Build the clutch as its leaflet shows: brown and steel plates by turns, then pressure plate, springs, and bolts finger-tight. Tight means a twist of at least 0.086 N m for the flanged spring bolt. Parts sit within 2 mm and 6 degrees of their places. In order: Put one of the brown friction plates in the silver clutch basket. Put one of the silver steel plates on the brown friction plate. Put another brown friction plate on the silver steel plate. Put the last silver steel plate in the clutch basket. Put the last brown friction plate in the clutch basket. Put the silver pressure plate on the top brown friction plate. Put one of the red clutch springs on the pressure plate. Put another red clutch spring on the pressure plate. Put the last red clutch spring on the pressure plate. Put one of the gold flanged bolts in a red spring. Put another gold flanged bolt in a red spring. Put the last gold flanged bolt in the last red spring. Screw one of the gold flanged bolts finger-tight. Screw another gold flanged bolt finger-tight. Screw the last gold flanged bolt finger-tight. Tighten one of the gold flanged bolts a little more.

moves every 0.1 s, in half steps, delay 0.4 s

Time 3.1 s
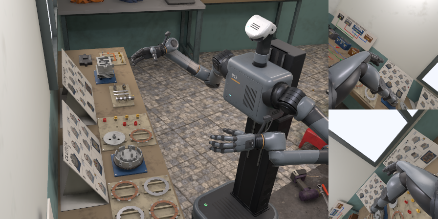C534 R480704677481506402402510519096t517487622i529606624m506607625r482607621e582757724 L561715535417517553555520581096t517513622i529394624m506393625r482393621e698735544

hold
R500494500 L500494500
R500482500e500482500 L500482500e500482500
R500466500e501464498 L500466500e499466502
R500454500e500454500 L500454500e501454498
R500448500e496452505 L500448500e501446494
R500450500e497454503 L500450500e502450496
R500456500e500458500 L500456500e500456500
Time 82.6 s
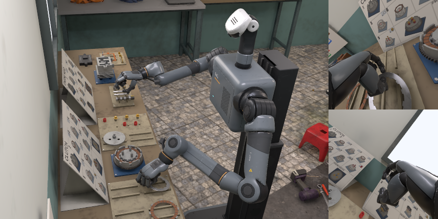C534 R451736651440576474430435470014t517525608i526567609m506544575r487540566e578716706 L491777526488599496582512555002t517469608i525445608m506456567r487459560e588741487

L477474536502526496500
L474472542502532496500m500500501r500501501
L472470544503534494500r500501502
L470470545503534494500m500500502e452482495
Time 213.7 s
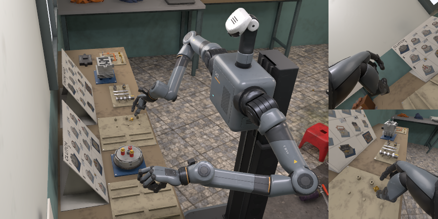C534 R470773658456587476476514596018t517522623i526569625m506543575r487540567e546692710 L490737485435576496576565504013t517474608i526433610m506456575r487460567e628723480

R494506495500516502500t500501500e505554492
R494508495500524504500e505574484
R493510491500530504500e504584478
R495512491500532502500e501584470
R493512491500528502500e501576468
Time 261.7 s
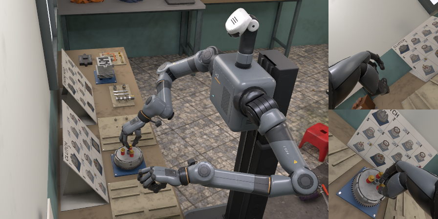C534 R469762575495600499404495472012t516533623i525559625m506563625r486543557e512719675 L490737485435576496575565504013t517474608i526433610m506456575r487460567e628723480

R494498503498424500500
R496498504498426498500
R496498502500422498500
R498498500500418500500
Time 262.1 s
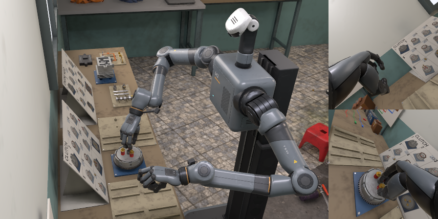C534 R470762576498600497459496409021t516528623i525566625m506566624r487540565e510701684 L490737485435576496575565504013t517474608i526433610m506456575r487460567e628723480

R498498498498410500500
R498498498500398498500i500499500
R498498498500392498500t500501500e460512392
R496500498500390500500t500507498i500496499m500497499r500501499
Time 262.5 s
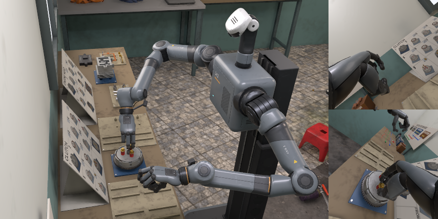C534 R469762577500600496516496401021t517528623i525566625m506566624r487540566e503694678 L490736485435576496575565504013t517474608i526433610m506456575r487460567e628723480

R498502498502404500500t500502500i500497500m500497500r500500501
R500502498502424500500t500503500i500496500m500496500r500500501
R500502500502454500500t500501501i500497500m500497501
Rt500502501i500495500m500496501
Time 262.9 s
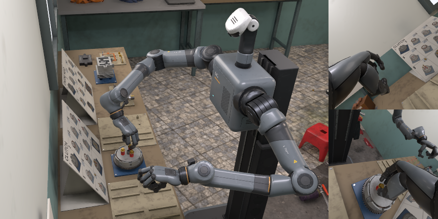C534 R469762576504600496579495438020t517529623i525565625m506566624r487540566e496698660 L490736485435576496576565504013t517474608i526433610m506456575r487460567e628723480

Rt500503500i500496500m500496500
Rt500504500i500496500m500495500
R500500500500502500500t500505500i500495500m500494500
R500500500500504500500t500499500i500495500m500499499
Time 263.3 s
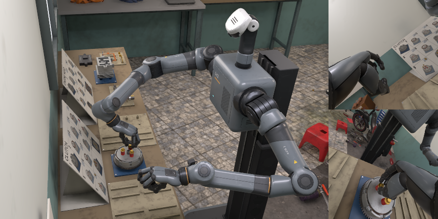C534 R469762576505600499599495490012t517533623i525561624m506562624r487540567e493699644 L490737485435576496576565504013t517474608i526433610m506456575r487460567e628723480

R500502500500516500500t500506498i500497499m500496498r500500499e500492516
R500502502500536500500t501515495i500495497m500493496r500500497
R500502502500562500500t502520493i499492496m500490495
R502502502500588498500t502516494i499493497r500500497
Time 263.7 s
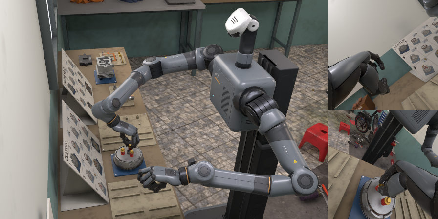C534 R469762576505600499599495491006t517535624i524557625m506558626r487540567e493699643 L490736485435576496575565504013t517474608i526433610m506456575r487460567e628723480

R504500502500602498500t502517493i499491496r500500497e528496605
R504500502500606498500t503518493m500489495r500500497
R504500500500600500500r500500497
R504502500500592500500i499490496r500500497
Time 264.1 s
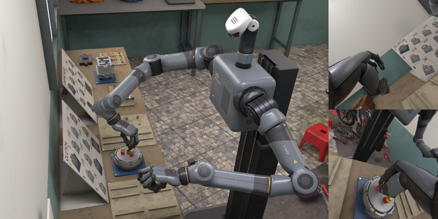C534 R469763576504600498593495464004t517537623i524556624m506558625r487540564e494699651 L490737485435576496576565504013t517474608i526433610m506456575r487460567e628723480

R504502500500586498500t502518493
R504502500500580498500r500501498
R506502501500574498500
R506502499500574498500e528538525
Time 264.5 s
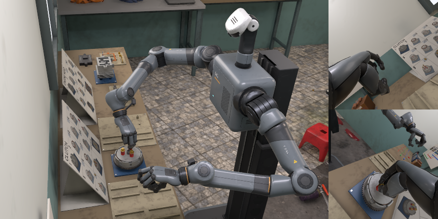C534 R469763576502600496541496409004t517537623i524556624m506558625r487540561e501697672 L490736485435576496575565504013t517474608i526433610m506456575r487460567e628723480

R506502497500578498500r500501499
R506502497500582500500
R504502496500592500500
R504502496500602498500r500501499
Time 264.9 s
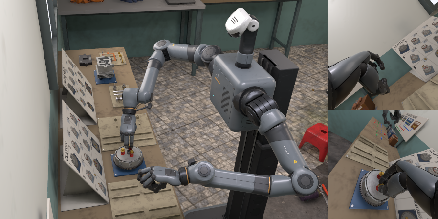C534 R469763576499600496488496401004t517537623i524556624m506558625r487541558e506694682 L490737485435576496575565504013t517474608i526433610m506456575r487460567e628723480

R502502496500604498500
R500502496500604498500e488566413
R500502496500590500500
R500502496500570500500
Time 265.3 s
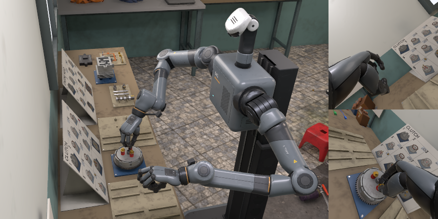C534 R469763576496600497426495433004t517537623i524556624m506558625r487542557e512709682 L490737485435576496576565504013t517474608i526433610m506456575r487460567e628723480

R500502498500540498500
hold
hold
R500500498t501514495i499492497m500491496
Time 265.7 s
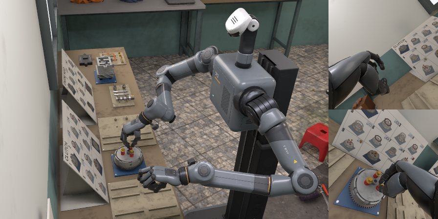C534 R469763575494600500400494501004t517537623i524556624m506558625r486543556e510724666 L490736485435576496576565504013t517474608i526433610m506456575r487460567e628723480

R500498498500498500500t500505499i500497499m500497499
R500498498500488500500t500499500i500501500m500501500
R502496498500472500500t500499500
R502496500498440500500t500498500i500502500m500502500e502464564
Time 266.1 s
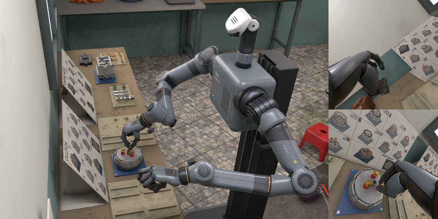C534 R469763575495600501402495518004t517537623i524556624m506558625r486543556e510727660 L490736485435576496575565504013t517474608i526433610m506456575r487460567e628723480

R502498502498410500500t500498500i500503500m500502500
R504498504498396500500t500495500i501506500m500505499r500500501
R503498506498392500500t500495500i501507500m500505499r500499505e507420577
R501498506498396500500t500496500
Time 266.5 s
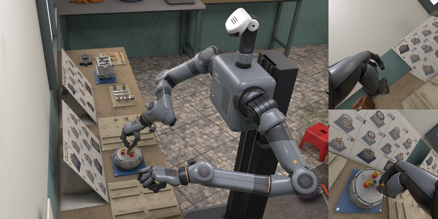C534 R469762575495600501400495508007t517535623i524557625m506560626r486543556e510725663 L490737485435576496575565504013t517474608i526433610m506456575r487460567e628723480

R500498504498404500500t500497500m500501500r500499505
R498498502498414500500r500499505
R494498503498422500500r500499505
R493498505498428500500
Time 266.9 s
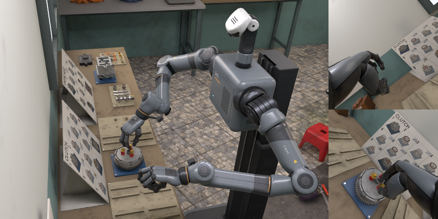C534 R470763575496600498416495447014t517532623i525561624m506563625r486543557e511711680 L490736485435576496575565504013t517474608i526433610m506456575r487460567e628723480

R494498503500428500500
R496498500500422500500e476522458
R498498498500418498500
R500500500500408498500
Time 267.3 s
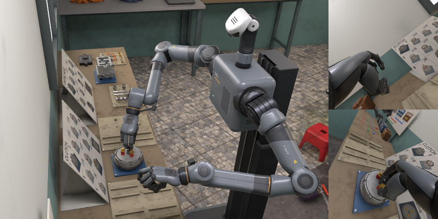C534 R470763576498600496477496403021t517528623i525565624m506566625r487541565e507695683 L490737485435576496575565504013t517474608i526433610m506456575r487460567e628723480

R498498500500396498500t500502500i500498500m500498500
R496498498500390498500i500499500
R498500498500394500500t501508498i500496499m500496498r500500498
R500502498502410500500t500503500i500496500m500496500r500499500e479494404
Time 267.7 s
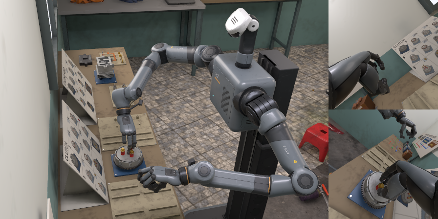C534 R469762576501600495534495406021t517528623i525565624m506566625r487541566e502696674 L490736485435576496575565504013t517474608i526433610m506456575r487460567e628723480

R500502500502432500500t500502501m500496501r500500501
R500500500502462500500t499500501i500497501m500497501
Rt500503500i500496500m500495500
R500500502502500500500t500504500i500495500m500494500
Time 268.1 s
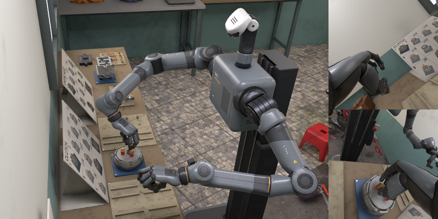C534 R469762576504600496591495459016t517531623i525564624m506563624r487541566e495700653 L490737485435576496576565504013t517474608i526433610m506456575r487460567e628723480

Rt500501500i499494500m500499500
R500500502500504500500t500501500i500499500m500498499
R498502502500508500500t501509497i500496498m500494497r500500498
R500502502500522500500m500494497r500500497
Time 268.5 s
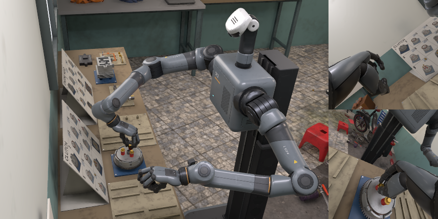C534 R469763576505600499599495489009t517533624i525559625m506559625r487541567e493699643 L490737485435576496575565504013t517474608i526433610m506456575r487460567e628723480

R500502502500542500500t501507498
R502502502500570500500t501508498i500496499r500500497e511500571
R502500502502594498500t501509498m500493498r500500497
R504500502500602498500t501510497i500495498m500493497
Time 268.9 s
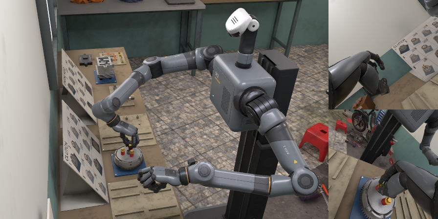C534 R469763576505600499599495486006t517535624i524557625m506558625r487541567e493699644 L490737485435576496575565504013t517474608i526433610m506456575r487460567e628723480

R504502502500602500500t501511497i500494498m500492497r500501498
R504502502500598500500t501512496m500491496e536478586
R504502502500592498500t501513496i499493498r500501498
R504502500498584498500
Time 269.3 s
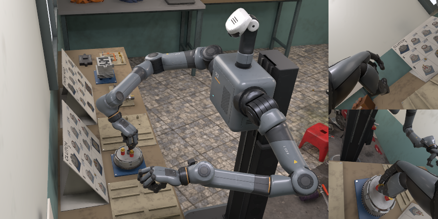C534 R469763576504600497580495440005t517536623i524556625m506558625r487541563e496700659 L490737485435576496575565504013t517474608i526433610m506456575r487460567e628723480

R506502501498578498500t501515495i499492497m500489495e528502541
R506502501500576498500
R506502499500578498500t502517494i499491497m500488495r500500499
R506502497500582500500
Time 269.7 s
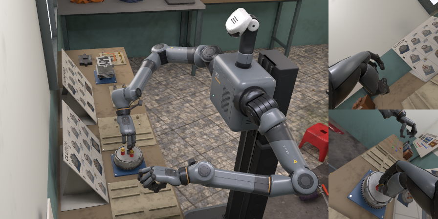C534 R469763576500600496519496402004t517536623i524556625m506558626r487542560e503696677 L490736485435576496575565504013t517474608i526433610m506456575r487460567e628723480

R506502497500590500500t502519493i499490496m500487494r500501498
R504502496498598498500
R502504496498602498500t502520492i499488495m500486493
R500504496500604498500
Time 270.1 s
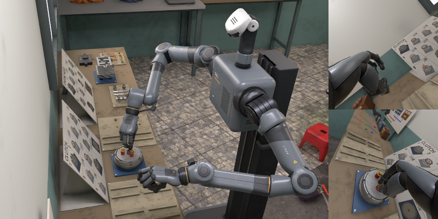C534 R469763576498600496461496408004t517537623i524556625m506558626r487542559e509700684 L490737485435576496576565504013t517474608i526433610m506456575r487460567e628723480

R500502496502598498500
R500502496502580498500
R500502496500554500500
R502502498500526500500e497508472
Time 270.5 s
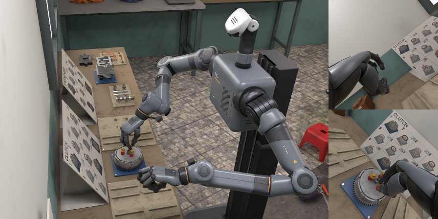C534 R469763575495600497410495457004t517537623i524556625m506558626r486543557e512717677 L490736485435576496576565504013t517474608i526433610m506456575r487460567e628723480

hold
hold
Rt503519493i499490496m500487494r500500499
R500502498498500496500t502511497i500495498m500493497
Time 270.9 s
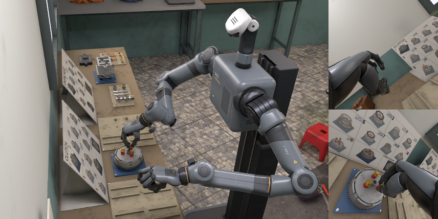C534 R469763575494600501401494515004t516536623i524555625m506557626r486543557e511728660 L490737485435576496576565504013t517474608i526433610m506456575r487460567e628723480

R500502498497498490500t500501500i500499500m500499500r500500501
R500500498497498490500t500499500i500501500m500501500r500500501
R500498498499498494500t500499500i500502500m500502500
R500492498500494498500t500501500i500500499m500500499
